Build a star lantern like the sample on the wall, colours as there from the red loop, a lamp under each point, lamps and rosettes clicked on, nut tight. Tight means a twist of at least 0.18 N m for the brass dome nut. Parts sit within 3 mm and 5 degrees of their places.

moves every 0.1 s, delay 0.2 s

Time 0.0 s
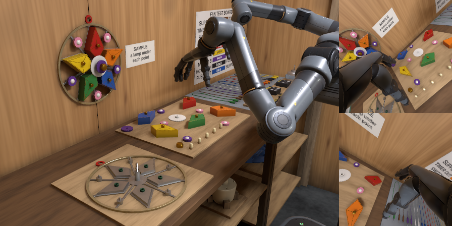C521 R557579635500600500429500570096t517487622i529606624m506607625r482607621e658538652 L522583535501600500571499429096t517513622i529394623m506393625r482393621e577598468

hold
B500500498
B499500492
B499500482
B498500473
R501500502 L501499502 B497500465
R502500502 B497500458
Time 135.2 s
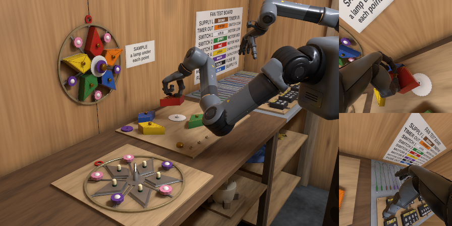C521 R593579640500600500469500595096t517487622i529606623m506607625r482607621e691538609 L501619593499600501594501466002t517468607i525444609m506455564r487458557e541610507

L481500450500514500500
L481500450500514500500
L481501450500513500500
L481501449500513500500
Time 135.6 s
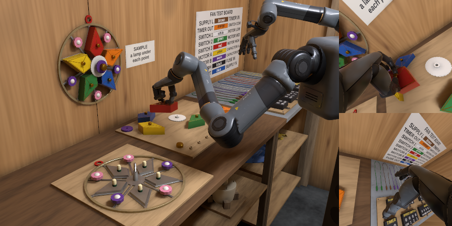C521 R593579640500600500469500595096t517487622i529606623m506607625r482607621e691538609 L492619571498600501585502447002t517468607i525444609m506455564r487458557e543610484

L482500450500514500500
L481500450499514500500
L481500450500514500500
L482501451500514500500
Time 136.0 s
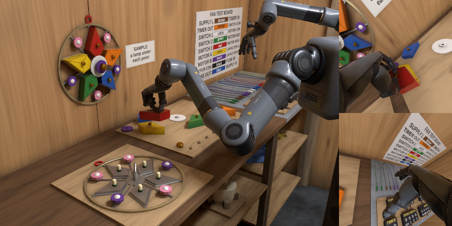C521 R594579640500600500469500595096t517487622i529606623m506607625r482607621e691538609 L484619553499600502574502432002t517468607i525444609m506455564r487458557e550608468

L482501450500514501500
L481500450500514501500
L481500450500514500500
L481500450500514500500
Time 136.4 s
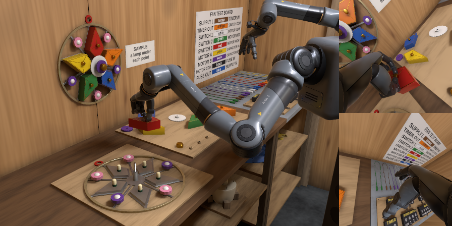C521 R593579640500600500469500595096t517487622i529606623m506607625r482607621e691538609 L475619531498600502558503418002t517468607i525444609m506455564r487458557e554605459

L482500451500514500500
L482500450499514500500
L482502450499514500500t502495499i500506496m500500499r500499499
L482505452500514500500
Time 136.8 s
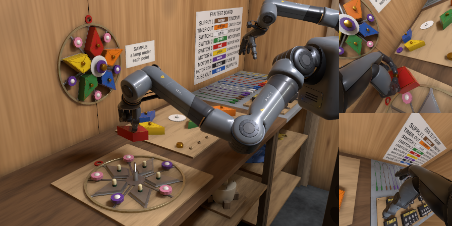C521 R593579640500600500469500595096t517487622i529606623m506607625r482607621e691538609 L465619507499600503537503407002t517468607i525444609m506455564r487458557e552600455

L483510456500513500500
L486516463500511500500
L491518476499508500500
L496516488499504500500
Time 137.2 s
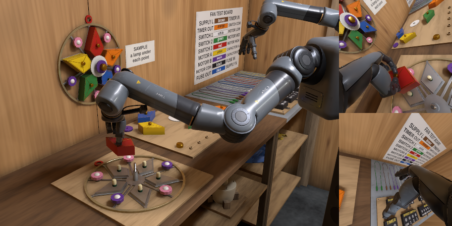C521 R593579640500600500469500595096t517487622i529606623m506607625r482607621e691538609 L456622487500600504517504402002t517468607i525444609m506455563r486457556e545592456

L499509496
hold
hold
hold
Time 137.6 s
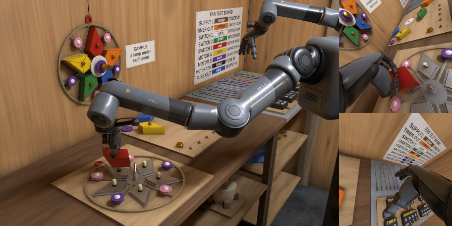C521 R593579640500600500469500595096t517487622i529606623m506607625r482607621e691538609 L454628482500600504512504401002t517468607i525444609m506455563r486457556e541589459

L500500500500501501500
hold
L501500500500500500500
hold
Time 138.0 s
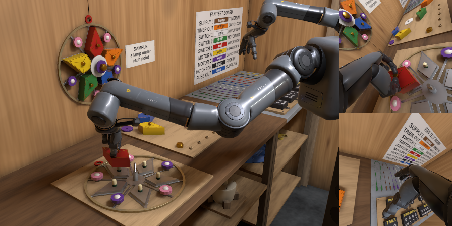C521 R593579640500600500469500595096t517487622i529606623m506607625r482607621e691538609 L454628482499600503511504401002t517468607i525444609m506455563r486457556e541589459

hold
hold
L499506500
L499513501
L500517501
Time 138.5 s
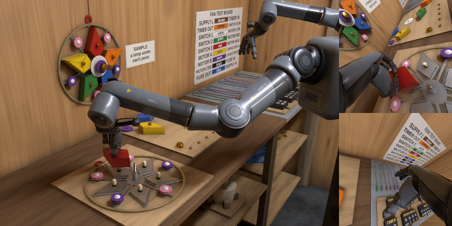C521 R593579640500600500469500595096t517487622i529606623m506607625r482607621e691538609 L455628482500600503511503401002t517468607i525444609m506455563r486457556e541589459

L500517501
L500515501
L500512500
L501506500
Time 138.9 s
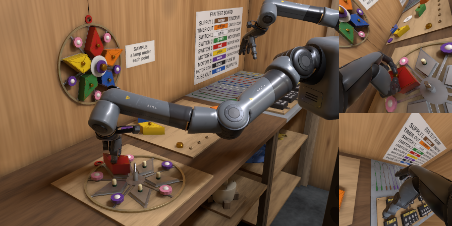C521 R593579640500600500469500595096t517487622i529606623m506607625r482607621e691538609 L454635483500600503511503401002t517468607i525444609m506455563r486457556e541591460

L501502500
hold
hold
L500500500t501497499i500503498
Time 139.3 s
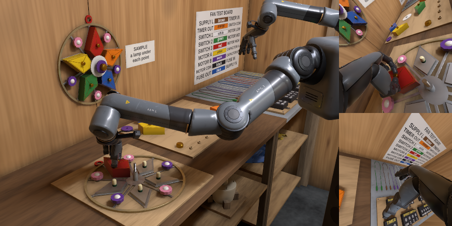C521 R594579640500600500469500595096t517487622i529606623m506607625r482607621e691538609 L454638483500600503511504401002t517468607i525444609m506455563r486457556e541592461

L500499500t500499500i500501500
Lt500501500i500499500
L500499500t500502500i500498500
Lt500503500i500498500
Lt500503500i500497500
Lt501505500i501493500m500501504r500502504
Lt501502500m500502507r500503506
Lm500501508r500503507
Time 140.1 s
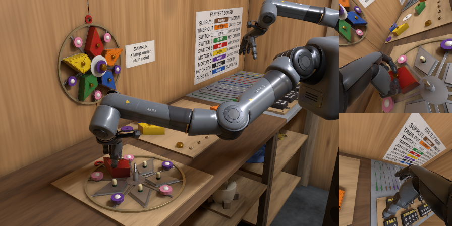C521 R594579640500600500469500595096t517487622i529606623m506607625r482607621e691538609 L454638483500600503511503401008t517472607i525440609m506455563r486457556e541592461

L500495501501501500500i500498500m500500506r500501506
L501485502500502500500m500500505r500500504
L502476508500504501500m500500503
L505470520500508500500r500500501
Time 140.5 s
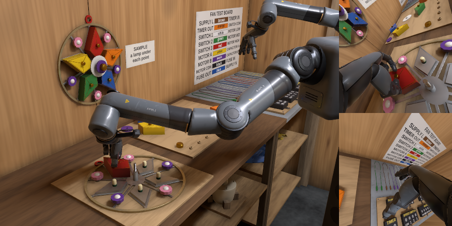C521 R593579640500600500469500595096t517487622i529606623m506607625r482607621e691538609 L454636483500600504510504401011t518473607i526435609m506456572r487460565e541592461

L508471533499512500500r500500501
L510479543499514500500
L511489548500514499500
L512495550500513499500e493501511
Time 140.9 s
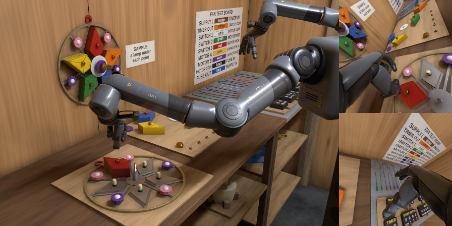C521 R594579640500600500469500595096t517487622i529606623m506607625r482607621e691538609 L457624493499600503496503400011t518473607i526434609m506456574r487460566e540589461

L512498551499513500500e492500512
L512499550500514500500
L512499550500514500500
L512500550500513500500
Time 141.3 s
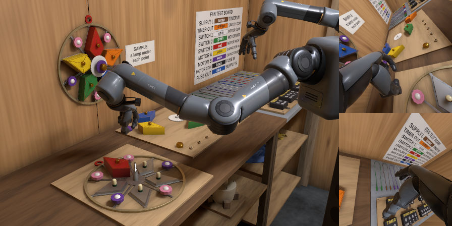C521 R593579640500600500469500595096t517487622i529606623m506607625r482607621e691538609 L463623512500600502479502402011t518473607i526434609m506456574r487460567e537590466

L512499551500514500500
L512499550500514500500
L512500550500513500500
L512504550500513500500
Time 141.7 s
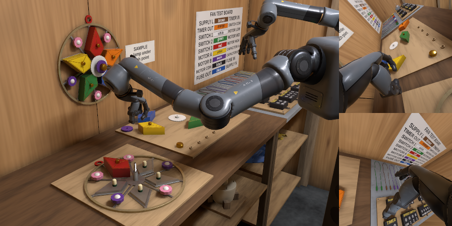C521 R593579640500600500469500595096t517487622i529606623m506607625r482607621e691538609 L469623537501600501456501410011t518473607i526434609m506456574r487460567e533590476

L512508547500513501500
L510516541500513501500
L508521532500510500500
L505520518500506500500
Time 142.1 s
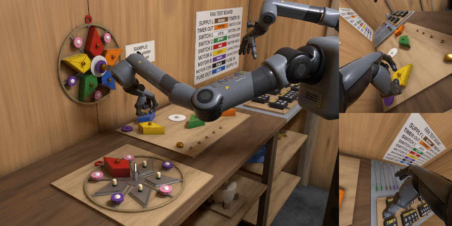C521 R594579640500600500469500595096t517487622i529606623m506607625r482607621e691538609 L475626558500600499439500421011t518473607i526434609m506456574r487460567e528589489

L502514506
L500506501501501501500
hold
L501500500500500500500
